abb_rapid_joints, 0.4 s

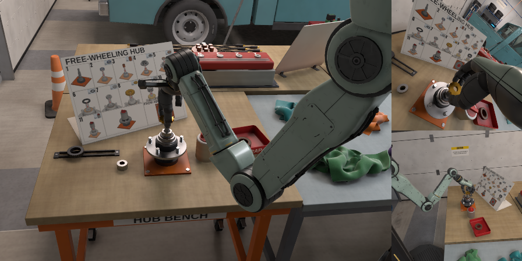R joints 1 16 114 -19 -98 25, 629 -60 171, 1 0 -100, 83 -56 1, 38, tips 19 28 149, 31 86 150, 8 86 150, -14 51 67. Torso joints 691. Camera -103 557 774, 58 -59 -56, -68 -73 7
MoveAbsJ [0.9,16.4,114.4,-19.4,-97.7,25.2], vmax, fine, tool0;
g_MoveTo 38.2;
Set_thumb [19.5,28.4,148.6];
Set_index [30.8,85.6,149.8];
Set_middle [8.2,85.8,149.6];
Set_ring [-13.7,51.3,67.1];
Set_torso [690.8];

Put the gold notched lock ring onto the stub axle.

MoveAbsJ [1.1,16.3,114.6,-19.5,-98.0,24.8], vmax, fine, tool0;
g_MoveTo 23.5;
Set_thumb [20.6,40.7,145.8];
Set_index [30.0,79.7,148.7];
Set_middle [8.1,79.0,147.6];
Set_ring [-13.7,51.4,67.1];
